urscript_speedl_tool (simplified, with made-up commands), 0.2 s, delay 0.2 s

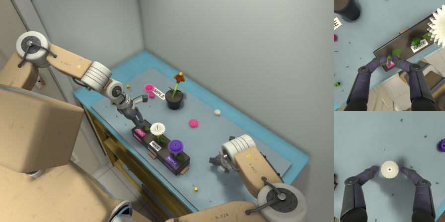R 195 887 437, 9 94 33, 96 0 -28, 52, tips 0 -35 146, 0 34 147. L -133 805 595, 33 94 8, 24 0 -97, 5, tips 0 11 146, 0 -11 146. Base. Camera 917, -3 78 63, 100 4 0

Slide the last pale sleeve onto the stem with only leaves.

right: speedl(in_tool([0.000, 0.000, 0.000, 0.00, 0.00, 0.00]), a=5)
right: rq_move(204)
right: set_thumb([0.000, 0.020, 0.000])
right: set_index([0.000, -0.026, 0.000])
left: speedl(in_tool([0.015, 0.002, -0.036, 0.00, 0.00, 0.00]), a=5)
left: rq_move(215)
left: set_thumb([0.000, 0.037, -0.002])
left: set_index([0.000, -0.033, 0.002])
set_base([0.000, 0.000, 0.00])
